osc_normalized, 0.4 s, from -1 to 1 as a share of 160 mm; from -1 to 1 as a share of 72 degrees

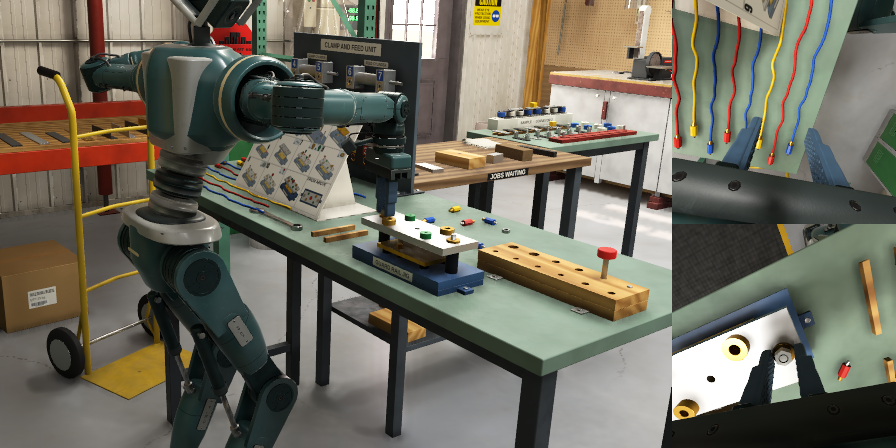R 229 -426 106, 0 -1 -100, 18 98 -1, 24. L 227 392 181, 0 0 -100, -100 0 0, 50. Base. Camera -752 -1573 506, 57 77 -28, 81 -59 3

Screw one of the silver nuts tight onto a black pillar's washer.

[0.000, 0.000, 0.000, 0.000, 0.000, -0.003, 1.00, 0.000, 0.000, 0.000, 0.000, 0.000, 0.000, 0.10, 0.000, 0.000, 0.000]
